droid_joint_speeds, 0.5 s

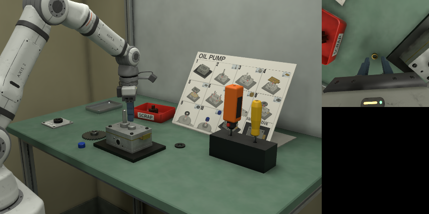R joints -12 31 94 -1 55 54, 613 118 58, 1 -1 -100, -66 -75 0, 34. Torso joints 448. Camera -182 -963 491, 63 72 -29, 75 -66 -2

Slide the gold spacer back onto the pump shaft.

[-0.02, 0.03, 0.02, 0.00, -0.06, -0.01, 0.69, 0.000]
